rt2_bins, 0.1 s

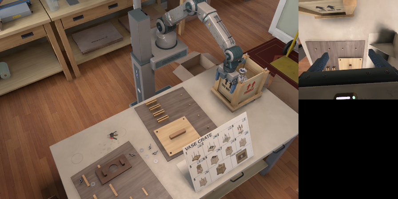R 62 -610 305, -3 0 -100, 3 -100 -1, 110. Base. Camera -756 -1257 1361, 29 57 -77, 86 -51 -5

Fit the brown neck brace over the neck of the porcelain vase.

0 110 129 129 128 129 129 0 128 128 128
